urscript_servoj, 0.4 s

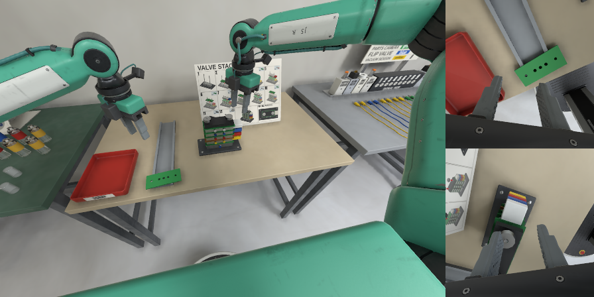R joints 127 31 -122 95 -59 79 112, 600 -168 200, 0 0 -100, -87 -50 0, 44. L joints 99 42 -80 109 102 -103 -148, 526 173 194, 0 0 -100, -60 -80 0, 44. Torso joints 528. Base. Camera 134 -15 498, 67 -13 -73, -19 -98 0
servoj([2.2248, 0.5473, -2.1264, 1.6561, -1.0288, 1.3741, 1.9463]) # right
rq_move(153) # right
servoj([1.7283, 0.7310, -1.3975, 1.9109, 1.7750, -1.7925, -2.5779]) # left
rq_move(152) # left
set_torso([0.528])
set_base([0.000, 0.000, 0.0000])

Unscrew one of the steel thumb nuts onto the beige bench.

servoj([2.2529, 0.4457, -2.2002, 1.5800, -0.9521, 1.3208, 2.5375]) # right
servoj([1.7269, 0.7284, -1.3965, 1.9079, 1.7743, -1.7932, -2.5957]) # left
set_base([0.000, 0.000, -0.0005])
